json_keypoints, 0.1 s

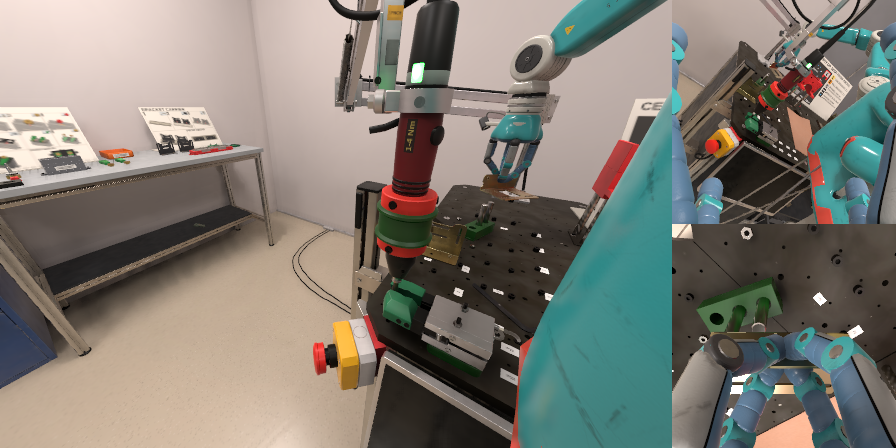R 218 -679 978, -2 1 -100, -97 -22 1, 0, tips 0 -6 122, 6 0 123, 0 7 123, -6 0 122. L 383 177 1176, 0 -100 1, 0 1 100, 126, tips 0 73 123, 73 0 123, 0 -73 123, -73 0 123. Base. Head -46 28. Camera 140 -66 1116, 62 -64 -46, -72 -70 0
{"right": {"points": [219.8, -680.3, 1097.9, 227.6, -676.9, 977.8, 208.1, -681.4, 978.0], "thumb": [0.0, -5.9, 121.7], "index": [6.5, 0.0, 122.5], "middle": [0.0, 6.6, 122.6], "ring": [-6.2, 0.0, 122.3]}, "left": {"points": [383.1, 297.2, 1175.2, 382.6, 177.8, 1249.3, 382.6, 176.6, 1103.2], "thumb": [0.0, 72.7, 123.1], "index": [72.8, 0.0, 123.1], "middle": [0.0, -72.8, 123.1], "ring": [-72.8, 0.0, 123.1]}, "base": [0.0, 0.0, 0.000], "head": [-0.799, 0.480]}

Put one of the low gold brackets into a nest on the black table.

{"right": {"points": [205.5, -658.6, 1098.4, 213.6, -656.4, 978.2, 193.7, -657.7, 978.5], "thumb": [0.0, 21.7, 97.2], "index": [-31.6, 0.0, 79.4], "middle": [0.0, -31.5, 79.4], "ring": [31.6, 0.0, 79.5]}, "left": {"points": [383.1, 297.4, 1175.3, 382.6, 178.0, 1249.3, 382.6, 176.8, 1103.2]}}
